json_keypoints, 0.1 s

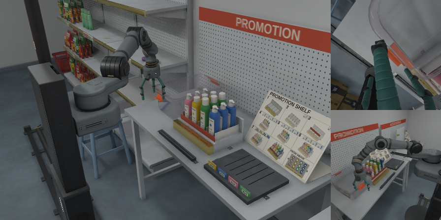R 549 392 125, 0 0 -100, 100 -3 0, 124. Base. Camera -268 -1207 944, 43 78 -45, 86 -51 -5
{"arm": {"points": [548.8, 392.1, 244.9, 476.6, 393.7, 125.0, 620.6, 389.6, 124.7]}, "base": [0.0, 0.0, 0.000]}

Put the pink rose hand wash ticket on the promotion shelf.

{"arm": {"points": [546.2, 392.4, 257.9, 474.4, 394.1, 137.7, 618.5, 390.2, 138.0]}}
